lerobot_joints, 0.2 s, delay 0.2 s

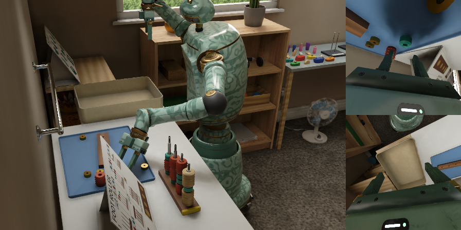R joints 144 31 -82 109 -93 129 -141, 352 -101 411, 1 0 -100, -1 100 0, 110. L joints 88 81 -98 110 56 -76 113, 520 531 64, 49 46 -74, -68 74 1, 50. Torso joints 229. Base. Camera 522 1743 933, -14 -87 -47, -99 16 1
{"right_j1.pos": 144.0, "right_j2.pos": 30.5, "right_j3.pos": -82.3, "right_j4.pos": 109.3, "right_j5.pos": -93.1, "right_j6.pos": 129.3, "right_j7.pos": -140.7, "right_grip.pos": 100, "left_j1.pos": 88.4, "left_j2.pos": 81.4, "left_j3.pos": -98.0, "left_j4.pos": 109.7, "left_j5.pos": 55.7, "left_j6.pos": -75.6, "left_j7.pos": 112.6, "left_grip.pos": 46, "t1.pos": 229.2, "forward.pos": 0.0, "left.pos": 0.0, "turn_left.pos": 0.0}

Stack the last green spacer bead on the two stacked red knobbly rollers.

{"right_j1.pos": 144.0, "right_j2.pos": 30.5, "right_j3.pos": -82.3, "right_j4.pos": 109.3, "right_j5.pos": -93.0, "right_j6.pos": 129.3, "right_j7.pos": -140.7, "right_grip.pos": 100, "left_j1.pos": 87.5, "left_j2.pos": 80.9, "left_j3.pos": -98.3, "left_j4.pos": 109.1, "left_j5.pos": 54.6, "left_j6.pos": -74.5, "left_j7.pos": 113.1, "left_grip.pos": 46, "t1.pos": 229.3, "forward.pos": -0.1, "left.pos": -0.1, "turn_left.pos": 0.0}
